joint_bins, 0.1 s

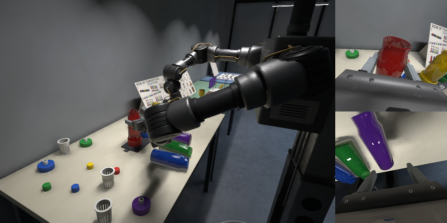R joints 93 16 -117 88 -69 25 -14, 464 -149 124, -38 3 -93, -8 -100 0, 84. L joints 65 15 -117 77 40 -38 -105, 698 2 146, 89 -43 -14, -43 -90 1, 65. Torso joints 801. Base. Camera 219 799 537, 32 -88 -34, -93 -35 4

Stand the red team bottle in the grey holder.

128 128 128 128 128 128 128 195 126 127 128 124 129 130 128 111 128 128 128 128
